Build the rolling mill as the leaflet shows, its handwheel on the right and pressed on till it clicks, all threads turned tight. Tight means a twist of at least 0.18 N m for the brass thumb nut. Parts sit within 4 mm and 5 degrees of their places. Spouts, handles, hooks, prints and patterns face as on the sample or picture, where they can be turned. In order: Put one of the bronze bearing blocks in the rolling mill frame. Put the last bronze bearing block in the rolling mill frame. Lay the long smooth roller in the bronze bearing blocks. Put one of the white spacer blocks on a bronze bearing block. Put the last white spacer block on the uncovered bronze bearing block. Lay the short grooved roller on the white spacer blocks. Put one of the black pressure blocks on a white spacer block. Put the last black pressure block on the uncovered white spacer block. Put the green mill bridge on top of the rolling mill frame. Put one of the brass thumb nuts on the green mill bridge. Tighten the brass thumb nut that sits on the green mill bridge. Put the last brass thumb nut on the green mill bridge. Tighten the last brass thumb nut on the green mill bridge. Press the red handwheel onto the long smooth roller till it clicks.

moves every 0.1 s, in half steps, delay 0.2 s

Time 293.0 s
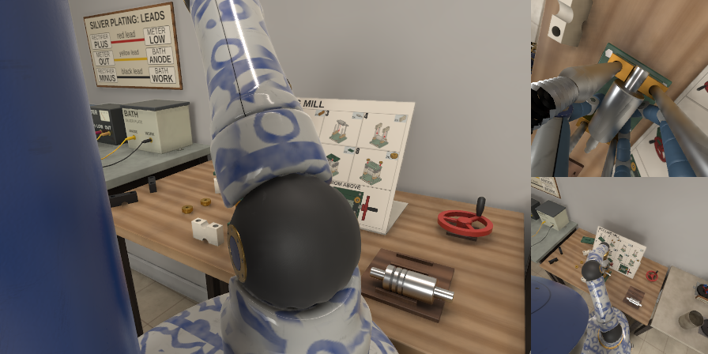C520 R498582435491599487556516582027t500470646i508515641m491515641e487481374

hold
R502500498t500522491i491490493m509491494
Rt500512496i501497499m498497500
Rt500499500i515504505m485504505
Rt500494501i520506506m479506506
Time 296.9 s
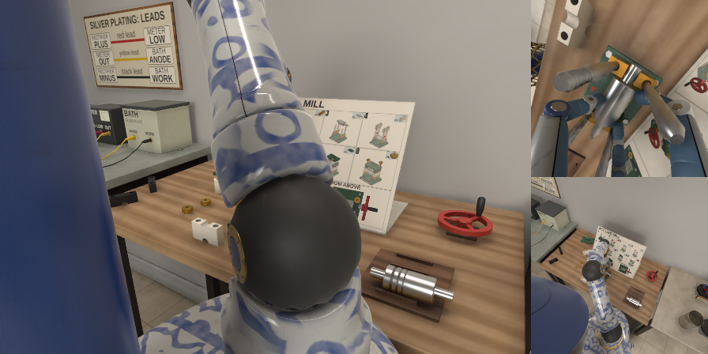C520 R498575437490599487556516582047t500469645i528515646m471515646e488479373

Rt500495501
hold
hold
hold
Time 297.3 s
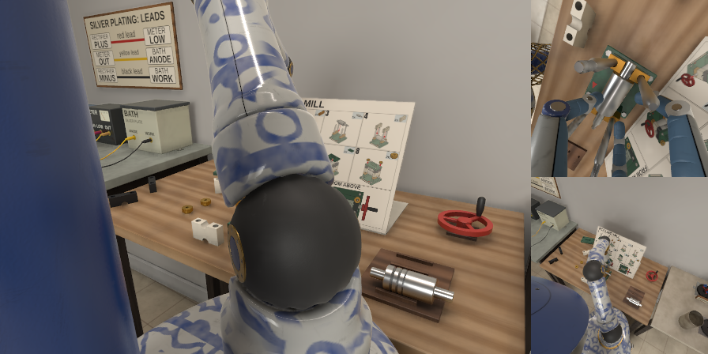C520 R499571438490599487556516581053t500465646i530517647m470517646e489479373

hold
R500502500
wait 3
R502486500t500496500i504502500m497502500
R500468500
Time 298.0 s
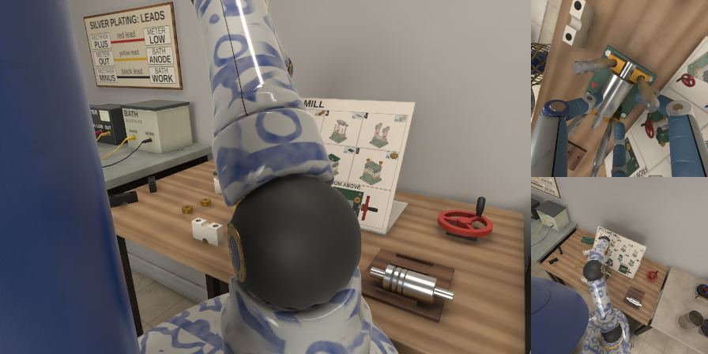C520 R499571438490599487556516581055t500465646i530517647m469518647e488479373

R500442500i503502500
R496420498502500498500
R482408490504500496500
R464414479506500496500
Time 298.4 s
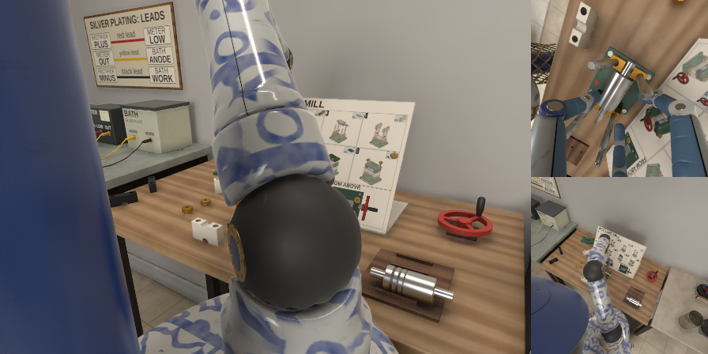C520 R499564438491599487556516581062t500461646i534519647m467519647e489477371

R439446465506498496500e477466442
R421480458506498496500
R411510454504500496500
R413532454504500496500
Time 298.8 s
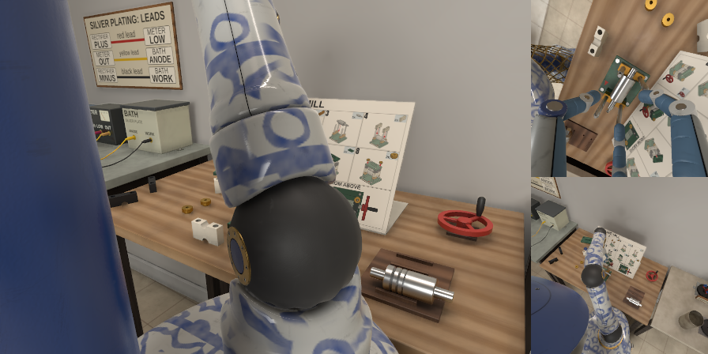C520 R492548434493599492556511582062t500461646i534520647m466519647e487469360

R421552456504500496500
R431566461506500496500
R447580471506500496500
R464588479506498496500
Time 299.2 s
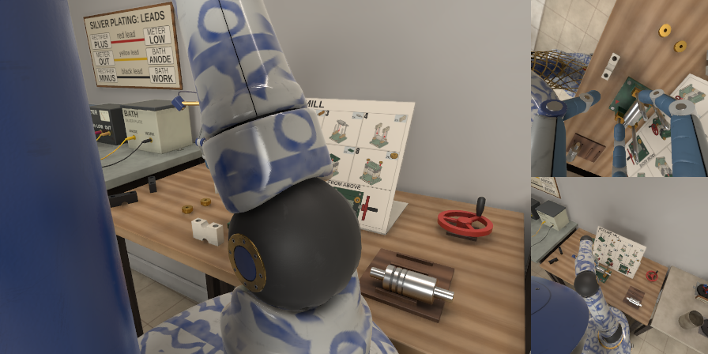C520 R474554425497600495556506583062t500461646i534520647m466519647e482466351

R480584488
R492572494502500500500
R500552498502500500500e480516514
R500530498
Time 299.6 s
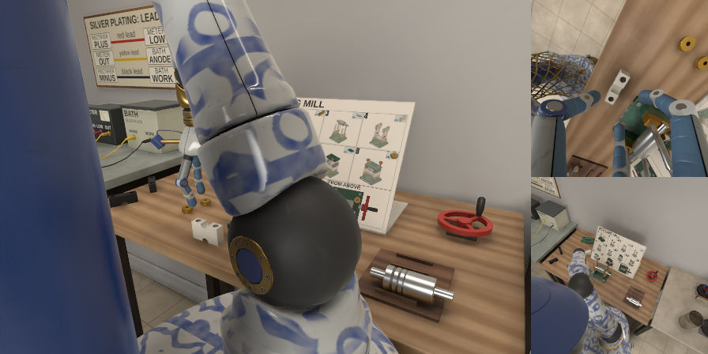C520 R465571420500600499555501583062t500461646i534520647m466519647e476468351

R500514498
hold
hold
R500498500
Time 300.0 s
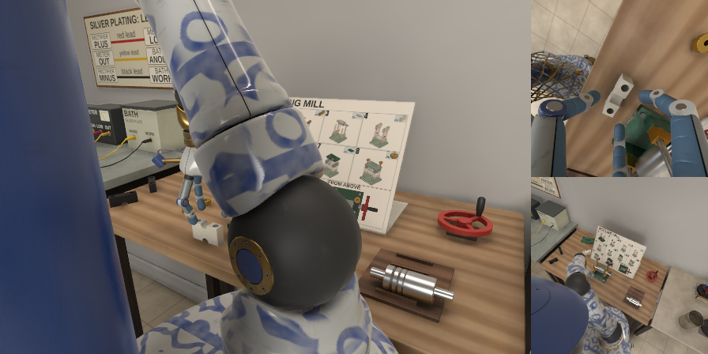C520 R465580420500600500555500583062t500461646i534520647m466519647e473471354

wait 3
R500508500t500505500i495497500m505497500
R500518502t500511500i490494500m510494500
R500530502t500512500i489494500m510494500
R500536500t500512500i489494500m511494500
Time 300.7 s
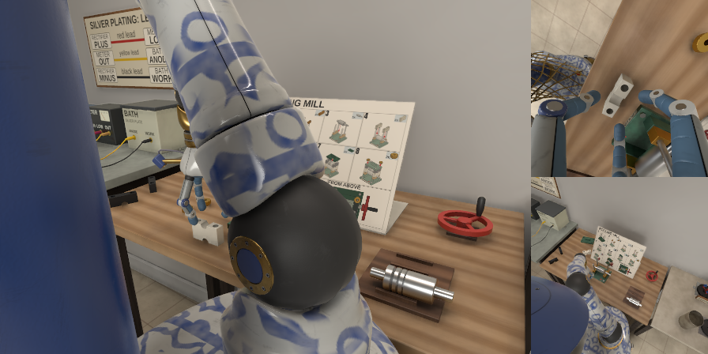C520 R465580420500600500555500583060t500462646i533519647m467519647e473471354

R500530500t500512500i490494500m510494500
R500518500t500503499i496497498m504497498
R500508500t500506498i491495496m509495496
Rt500510495i488492493m512492493
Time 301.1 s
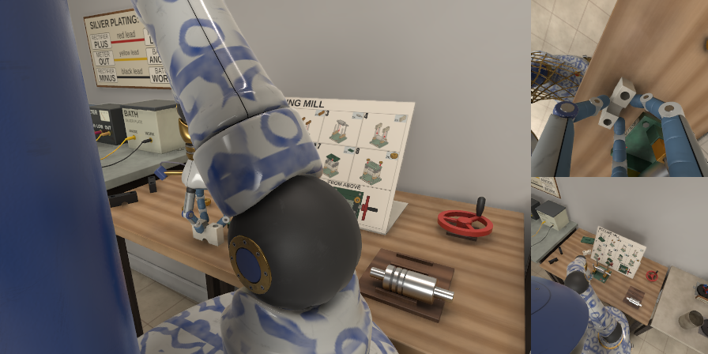C520 R465587420500600500555500583031t500477647i520512647m480512647e472473357

Rm511493495
Rt500511495i493493496m507493496
Rt500510496i493493496m507493496
hold
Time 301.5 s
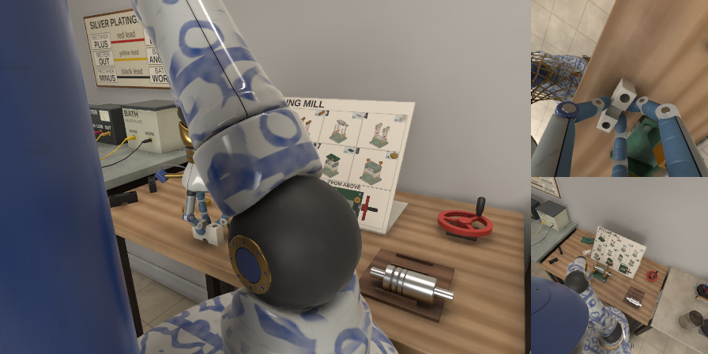C520 R465588420500600500555500583021t500478646i513510644m487510644e471474357

R500498500
R500484500
R500464500500496500500
R502432500500482500500
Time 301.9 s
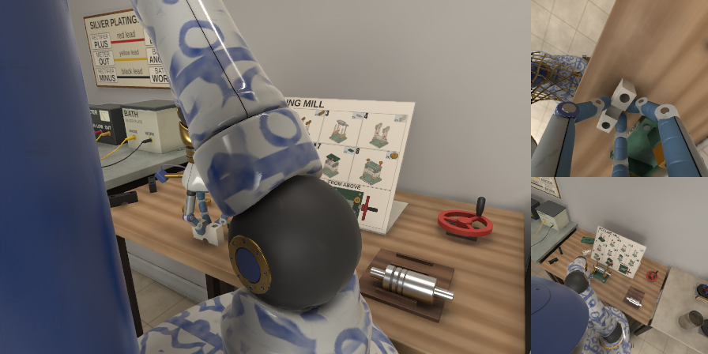C520 R465588420500600500555500583020t500478646i512510643m488510644e471474357

R506410502500464498500
R516404504500444498500
R530408505498430498500
R546416509496424498500
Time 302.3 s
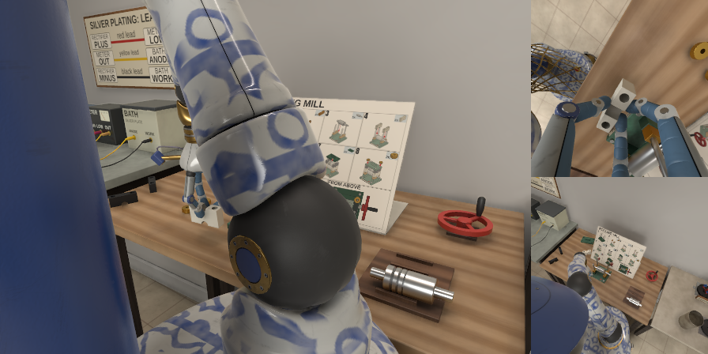C520 R466575420500600500544500590019t500478646i512510643m488510644e476469352

R560426513496424498500
R574438517498426498500e534488495
R586444518498424500500
R592450518496424500500
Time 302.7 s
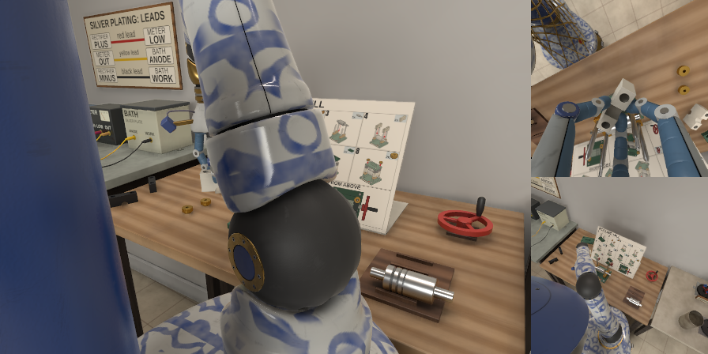C520 R475557422501600499492501600019t500478646i512510643m488510643e486463348

R598454520496426498500
R588464518498430498500
R572474515498440498500
R544492509498460498500
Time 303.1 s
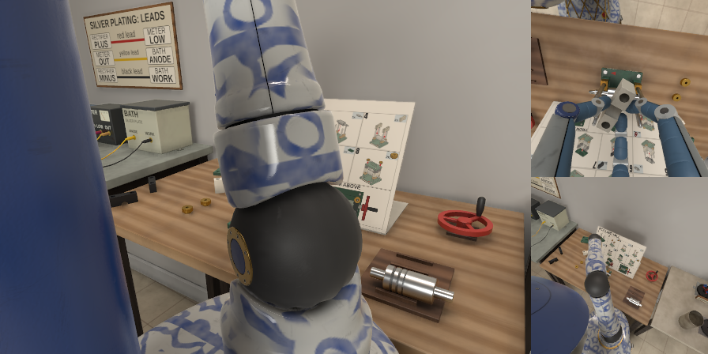C520 R494546426502600498441503581019t500478646i511510643m488510643e494462349

R522506506498476498500
hold
R500504500500496500500
hold
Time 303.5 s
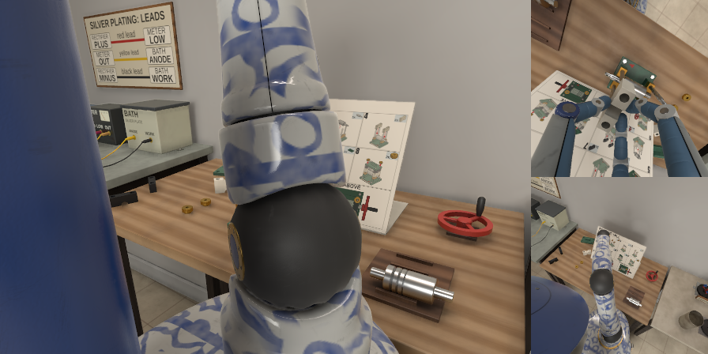C520 R505543428503600498418504558019t500478646i511510643m488510643e497462351

hold
R500498500
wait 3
R500506498498500496500
R502516498496500494500
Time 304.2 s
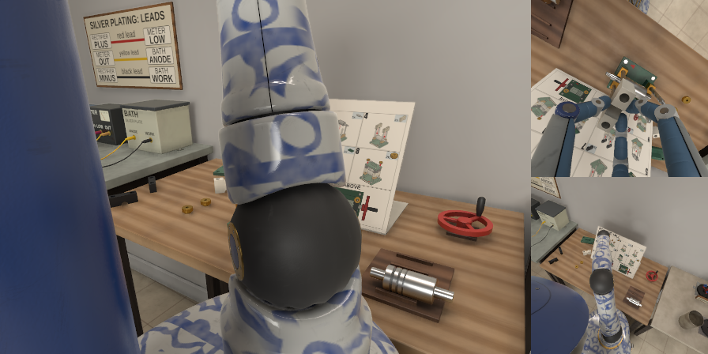C520 R505544428503600498417504556019t500478646i511510643m488510643e497462351

R500524498
R500528498
R500532498500500498500
R500538500
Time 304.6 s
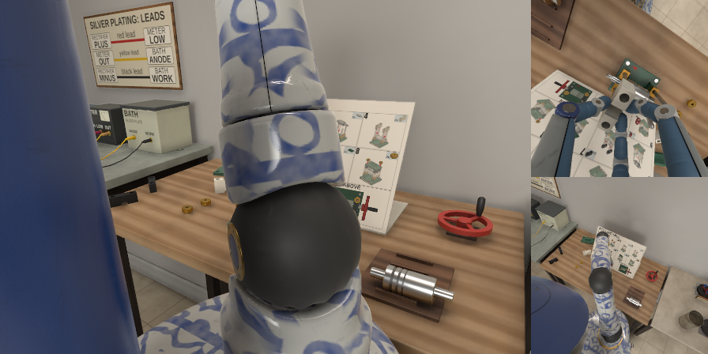C520 R505548428506600496418507556019t500478646i511510643m488510643e496463352

R500550500
R500560498
R500568498e488514522
R500566498e486516524
